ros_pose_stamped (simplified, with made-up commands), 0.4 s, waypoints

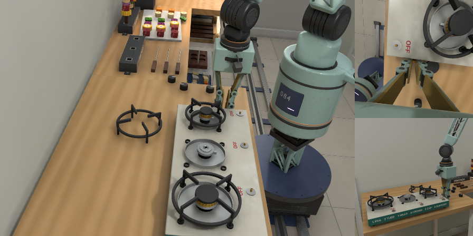R 603 36 38, -1 0 -100, 74 -67 0, 10. Base. Camera 1414 718 743, -54 -61 -59, -78 62 7
pose: {position: {x: 0.6025, y: 0.0361, z: 0.0378}, orientation: {x: 0.914, y: 0.407, z: -0.004, w: 0.000}}
gripper: {position: 0.0104}
base: {forward: 0.0000, left: 0.0000, turn_left: 0.000}

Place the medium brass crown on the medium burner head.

pose: {position: {x: 0.6028, y: 0.0362, z: 0.0320}, orientation: {x: 0.913, y: 0.407, z: -0.002, w: 0.000}}
base: {forward: 0.0001, left: 0.0000, turn_left: 0.000}
